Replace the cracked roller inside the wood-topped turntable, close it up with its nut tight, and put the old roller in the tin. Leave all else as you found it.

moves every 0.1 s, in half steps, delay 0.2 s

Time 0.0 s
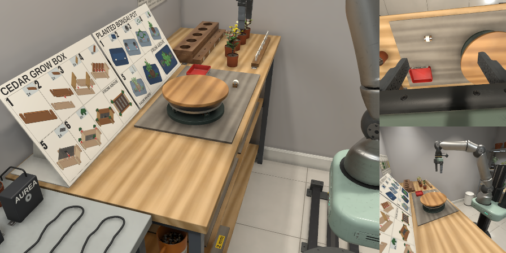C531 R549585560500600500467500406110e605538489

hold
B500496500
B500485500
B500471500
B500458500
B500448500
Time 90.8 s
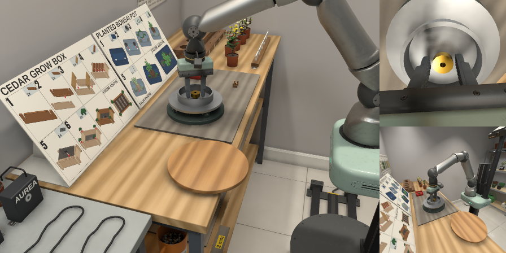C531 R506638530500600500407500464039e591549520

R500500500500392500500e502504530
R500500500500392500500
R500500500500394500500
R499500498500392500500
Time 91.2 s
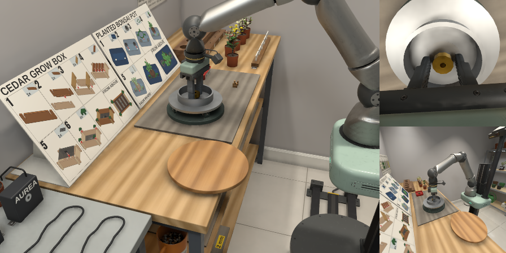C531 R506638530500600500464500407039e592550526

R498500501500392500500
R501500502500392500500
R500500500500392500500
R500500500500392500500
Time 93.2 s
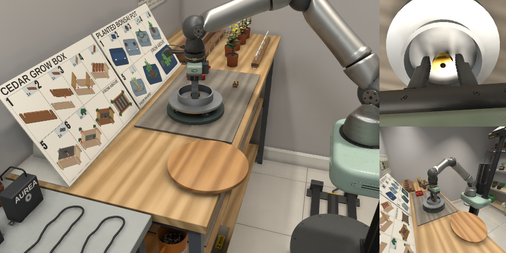C531 R506638530500600500505500600039e592561551

hold
hold
R500500500500504500500
R502500499500524500500
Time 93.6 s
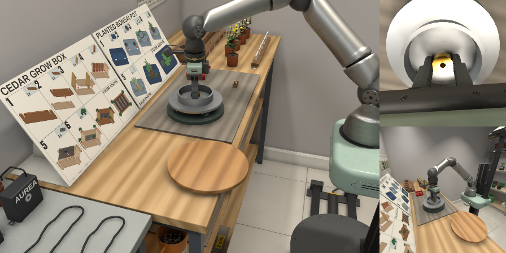C531 R506638530500600500505500600030e592561551

R502500499500548500500
R502500499500574500500
R502500499500596500500
R502500499500608500500
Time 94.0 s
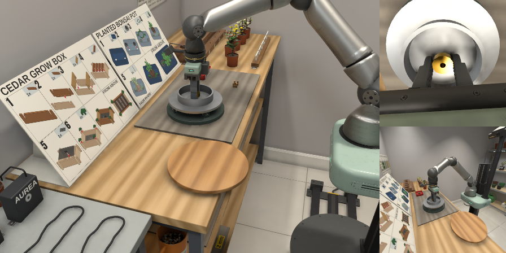C531 R506638530500600500538500592030e592559548

R502500499500610500500
R501500497500608500500
R499500498500610500500e499488477
R499500498500610500500
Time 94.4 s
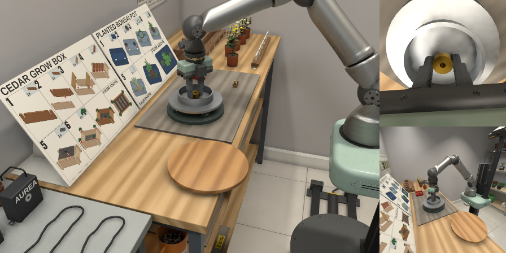C531 R506638530500600500593500536030e593555541

R499500498500608500500
R499500498500608500500
R499500498500608500500
R499500498500608500500
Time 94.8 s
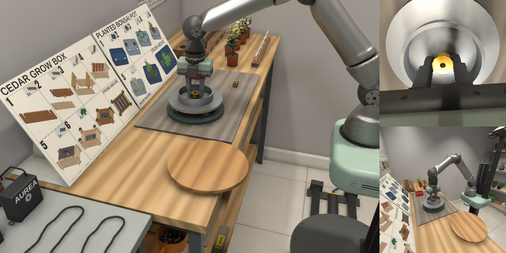C531 R506638530500600500590500456030e592552536

R499500498500608500500
R499500498500610500500
R497500499500610500500
R497500499500608500500
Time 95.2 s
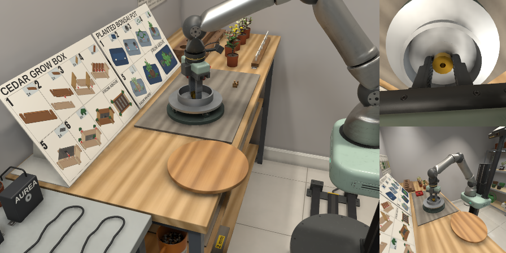C531 R506638530500600500528500404030e592550529

R497500499500608500500
R498500501500606500500
R498500501500606500500
R498500501500608500500
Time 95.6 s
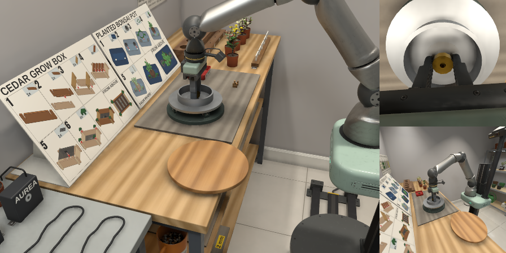C531 R506638530500600500449500414030e591549524

R498500501500610500500e497500482
R498500501500608500500
R498500501500608500500
R498500501500608500500
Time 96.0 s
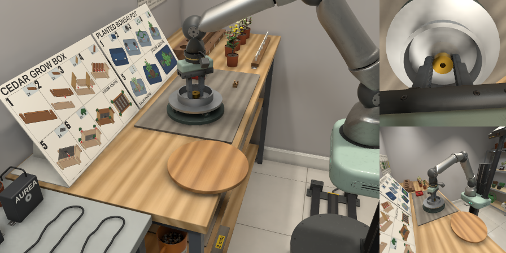C531 R506638530500600500402500479030e591549519

R500500500500608500500
R501500502500608500500
R501500502500604500500
R501500502500584500500
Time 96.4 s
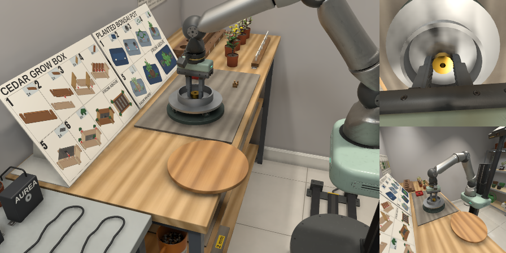C531 R506638530500600500418500558030e590549513

R501500502500560500500
R500500500500534500500
hold
hold
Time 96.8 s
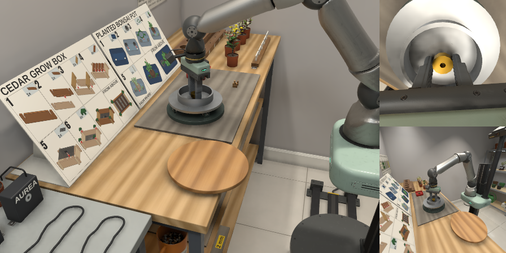C531 R506638530500600500454500589030e589549510

R500500500500500500510
R500500500500500500509
hold
hold
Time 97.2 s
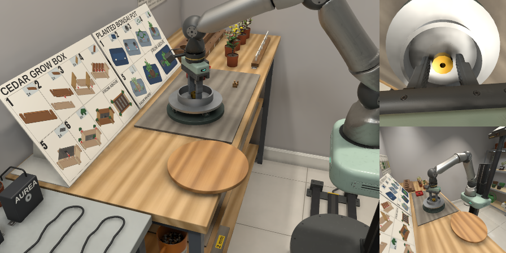C531 R506638530500600500455500589039e589549510

R500500500500496500500
R500500500500476500500
R500500500500452500500
R501500502500426500500
R501500502500404500500
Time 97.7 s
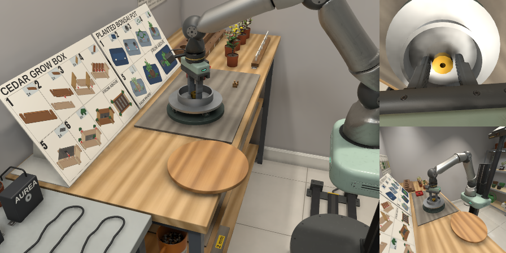C531 R506638530500600500444500583039e589549511

R500500500500394500500
R499500498500392500500
R500500500500392500500e504500531
R500500500500392500500
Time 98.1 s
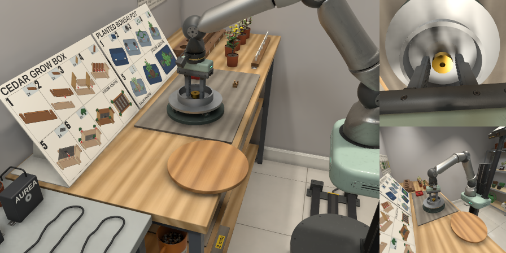C531 R506638530500600500403500524039e590549516

R500500500500392500500
R500500500500392500500
R501500502500392500500
R500500500500392500500
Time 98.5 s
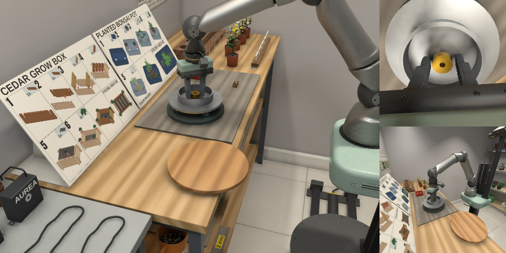C531 R506638530500600500416500445039e591549522

R499500498500392500500
R500500500500392500500
R500500500500392500500
R500502500500394500500
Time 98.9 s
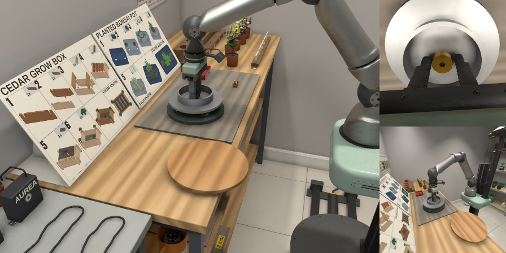C531 R506638530500600500484500401039e592550527

R500502500500394500500
R500500500500392500500e501510532
R500498500500392500500
R500500500500392500500
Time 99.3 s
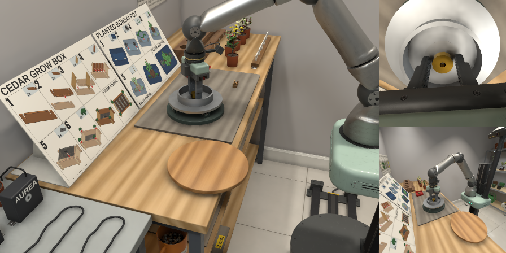C531 R506638530500600500561500421039e592552533

R500500500500392500500
R500500500500392500500
R500500500500394500500
R500500500500394500500
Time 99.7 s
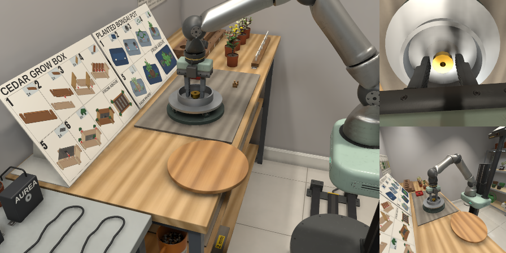C531 R506638530500600500600500491039e592554539

R500500500500392500500
R500502500500392500500e500520535
R502500499500392500500
R500500500500396500500
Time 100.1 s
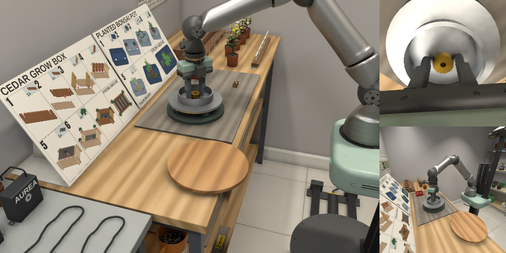C531 R506638530500600500574500567039e592557546

R500500500500416500500
R498500501498440501500
R500500500498468501500
R500500500500490500500
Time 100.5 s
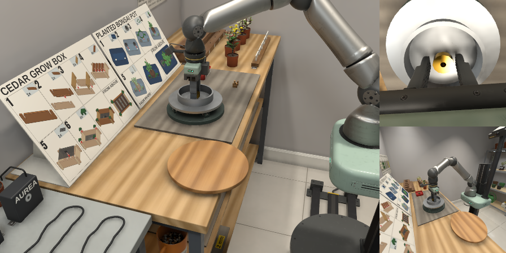C531 R506638530500600500514500599039e592561551

hold
hold
R500500500500500500461
hold
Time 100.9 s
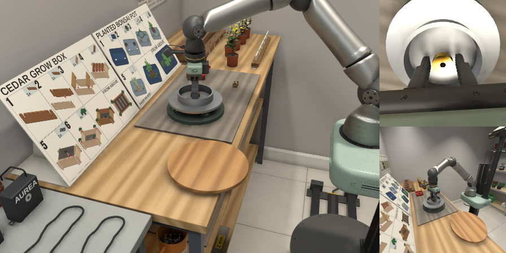C531 R506638530500600500505500600039e592561551

hold
hold
R500500500500504500500
R500500500500522500500
R500500500500548500500
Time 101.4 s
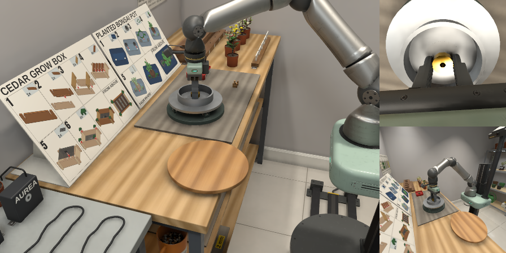C531 R506638530500600500505500600030e592561551

R500500500500576500500
R500502500500596500500
R500502500500606500500
R500502500500608500500e500486474
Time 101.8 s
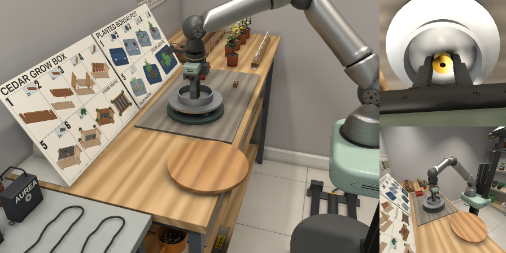C531 R506638530500600500547500588030e592558547

R500502500500608500500
R499502498500608500500
R499502498500608500500
R499502498500606500500
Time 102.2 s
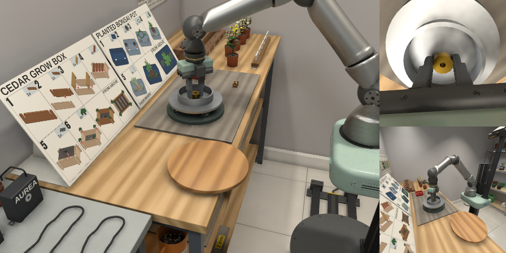C531 R506638530500600500597500525030e593554540

R499502498500606500500
R499502498500608500500
R499502498500608500500
R499502498500608500500
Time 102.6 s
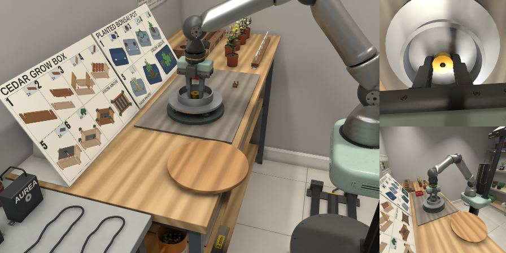C531 R506638530500600500585500447030e592552534

R499502498500608500500
R499502498500608500500e498496481
R499502498500608500500
R498502501500608500500
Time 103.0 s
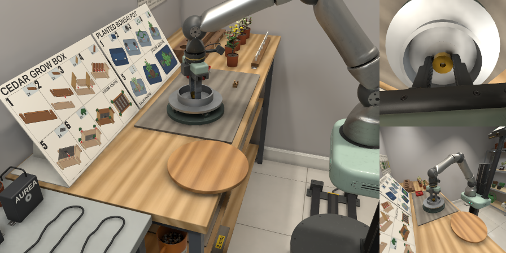C531 R506638530500600500518500402030e592550528

R498502501500608500500
R498502501500608500500
R498502501500608500500
R498502501500608500500
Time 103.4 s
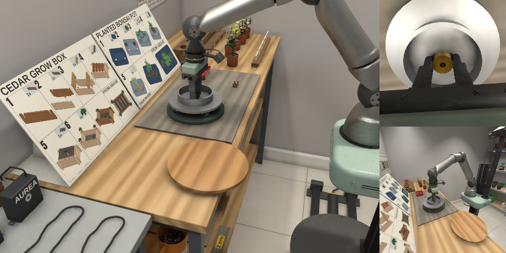C531 R506638530500600500440500420030e591550523

R500502500500606500500
R500502500500608500500
R500502500500608500500
R500502500500608500500
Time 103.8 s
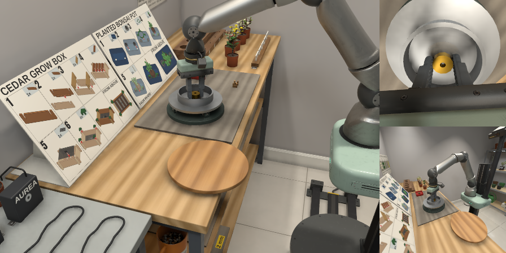C531 R506638530500600500401500489030e590549517

R500502500500608500500
R500502500500604500500
R500502500500584500500
R500502500500560500500
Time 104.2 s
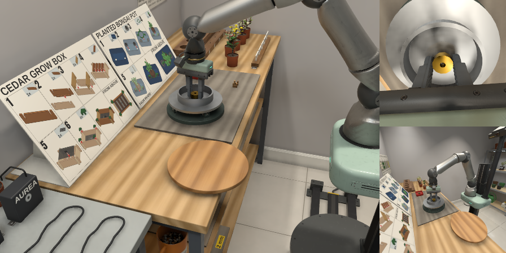C531 R506638530500600500424500565030e589549512

R500502500500532500500
R500502500500512500500
hold
hold
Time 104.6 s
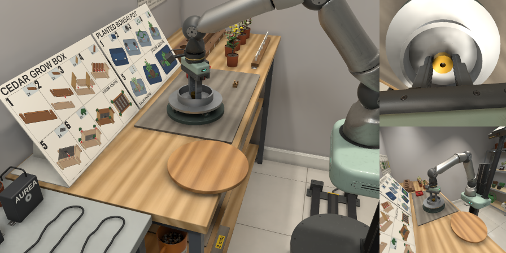C531 R506638530500600500454500589030e589550510

R500502500500498500510
R500502500500498500509
hold
hold
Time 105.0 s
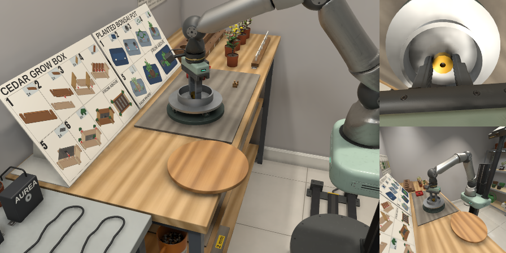C531 R506639530500600500455500589040e589550510

R500498500500496500500
R500498500500476500500
R500500500500452500500e503498518
R500500500500426500500
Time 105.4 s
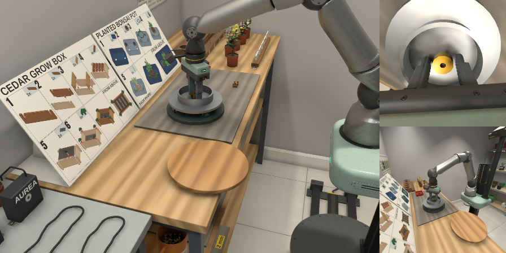C531 R506639530500600500451500587039e589550510

R501500502500404500500
R500500500500394500500
R500500500500392500500
R500500500500392500500
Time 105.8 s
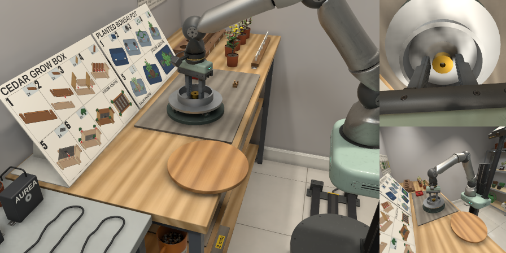C531 R506639530500600500410500543039e590549515

R500500500500392500500
R500500500500392500500
R500500500500392500500
R500500500500392500500
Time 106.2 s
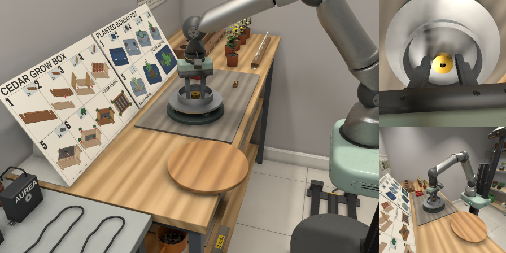C531 R506639530500600500407500463039e591549520

R500500500499394498500
R500500500499394498500
R500500500500392500500e503506532
R500500500500392500500
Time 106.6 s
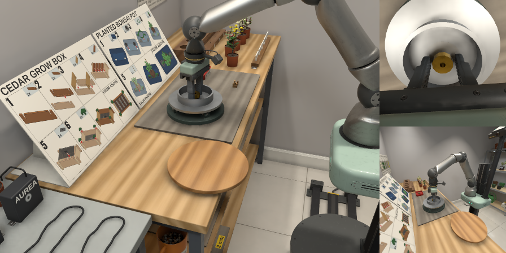C531 R506639530500600500463500407039e591550525

R500502500500392500500
R500502500500392500500
R501500502500392500500
R500500500500392500500
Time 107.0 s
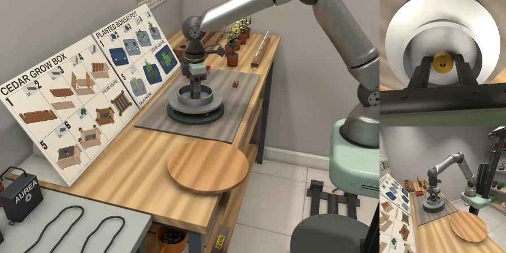C531 R506639530500600500543500410039e592551532

R500500500500394500500
R500500500500392500500
R500500500498392501500
R500500500500392500500
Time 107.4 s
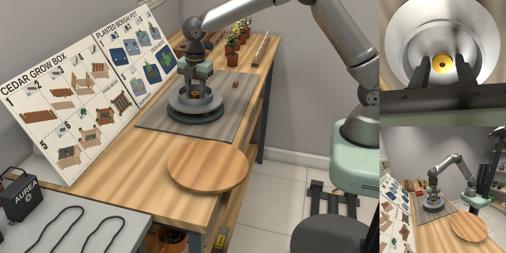C531 R506639530500600500596500470039e592553537

R500500500500392500500e498516536
R499500498500392500500
R498500501500394500500
R500500500500394500500
